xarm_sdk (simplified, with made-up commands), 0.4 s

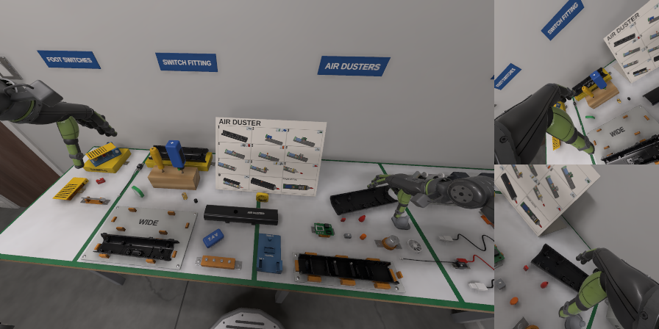R 490 -427 120, 7 1 -100, 95 31 7, 96, tips 15 -11 123, 24 105 124, 6 105 125, -10 40 67, -21 39 60. L 422 388 357, 0 0 -100, -100 0 0, 96, tips 15 12 123, 21 -106 124, 4 -106 125, -13 -107 122, -28 -104 102. Base. Camera 104 -1 636, 71 6 -70, 7 -100 -1
right.set_servo_cartesian([490.1, -427.4, 120.2, 176.2, 0.6, 108.0])
right.set_gripper_position(850)
right.move_thumb(15.2, -11.1, 123.1)
right.move_index(23.7, 105.0, 124.4)
right.move_middle(6.1, 105.1, 125.2)
right.move_ring(-9.9, 39.9, 66.5)
right.move_little(-21.5, 38.7, 59.9)
left.set_servo_cartesian([421.6, 387.9, 357.4, 179.9, 0.2, -90.0])
left.set_gripper_position(850)
left.move_thumb(15.0, 12.0, 123.1)
left.move_index(21.1, -105.6, 124.2)
left.move_middle(4.0, -106.2, 125.3)
left.move_ring(-12.6, -106.9, 121.5)
left.move_little(-28.2, -104.4, 102.2)
base.move(0.0, 0.0, 0.0)

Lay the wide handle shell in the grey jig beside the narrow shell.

right.set_servo_cartesian([490.5, -423.3, 122.0, 176.3, 0.8, 108.1])
right.move_thumb(15.2, -11.2, 123.1)
right.move_index(23.6, 105.0, 124.4)
right.move_middle(6.0, 105.0, 125.1)
right.move_ring(-10.0, 39.8, 66.5)
right.move_little(-21.3, 38.7, 59.9)
left.set_servo_cartesian([421.9, 392.7, 355.7, 179.9, -0.1, -89.9])
base.move(1.5, -13.2, -0.7)
